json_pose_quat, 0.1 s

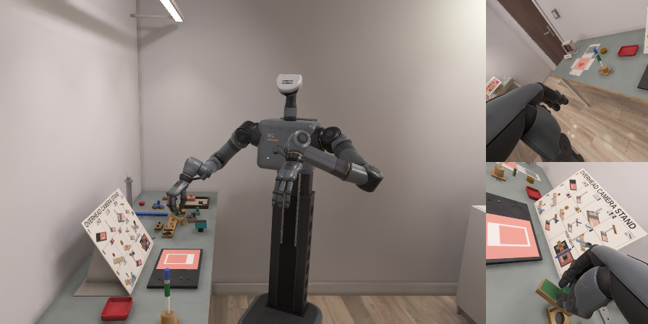R 427 -403 150, 0 1 -100, 94 -34 -1, 8, tips 17 34 123, 24 58 125, 6 58 124, -14 43 57. L 588 152 335, 0 0 -100, -100 0 0, 96, tips 17 13 122, 29 -106 123, 6 -107 125, -18 -107 121. Base. Camera 1762 512 716, -90 -40 -20, -41 91 3
{"right": {"position": [0.427, -0.403, 0.150], "rotation": [0.005, -0.819, -0.574, -0.002], "gripper": 0.008, "thumb": [0.017, 0.034, 0.123], "index": [0.024, 0.058, 0.125], "middle": [0.006, 0.058, 0.124], "ring": [-0.014, 0.043, 0.057]}, "left": {"position": [0.588, 0.152, 0.335], "rotation": [0.001, 0.707, -0.707, 0.000], "gripper": 0.096, "thumb": [0.017, 0.013, 0.122], "index": [0.029, -0.106, 0.123], "middle": [0.006, -0.107, 0.125], "ring": [-0.018, -0.107, 0.121]}, "base": [0.000, 0.000, 0.000]}

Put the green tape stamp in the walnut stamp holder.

{"right": {"position": [0.425, -0.405, 0.150], "rotation": [0.005, -0.819, -0.574, -0.003], "gripper": 0.000, "thumb": [0.017, 0.041, 0.121], "index": [0.025, 0.054, 0.124], "middle": [0.006, 0.055, 0.124], "ring": [-0.014, 0.043, 0.056]}, "left": {"position": [0.587, 0.151, 0.335], "rotation": [0.000, 0.707, -0.707, 0.000]}, "base": [0.000, 0.000, -0.074]}
